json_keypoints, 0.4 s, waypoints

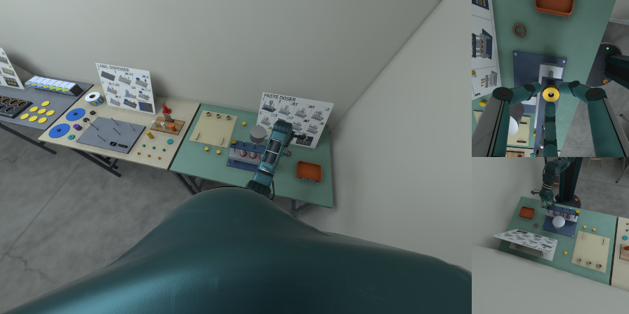R 502 -278 202, 0 0 -100, -74 68 0, 35, tips 0 -26 152, 22 13 152, -22 13 152. Base. Camera 96 -8 902, 49 -6 -87, -12 -99 0
{"arm": {"points": [501.8, -277.8, 321.8, 522.3, -296.4, 201.9, 482.1, -259.5, 201.7], "thumb": [0.0, -26.0, 152.3], "index": [22.0, 12.7, 152.2], "middle": [-21.9, 12.6, 152.1]}, "base": [0.0, 0.0, 0.000]}

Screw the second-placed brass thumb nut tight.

{"arm": {"points": [501.6, -278.1, 321.6, 517.8, -293.8, 201.7, 486.5, -262.6, 201.5], "thumb": [0.0, -21.0, 152.3], "index": [18.0, 10.7, 152.2], "middle": [-16.4, 9.8, 152.2]}}
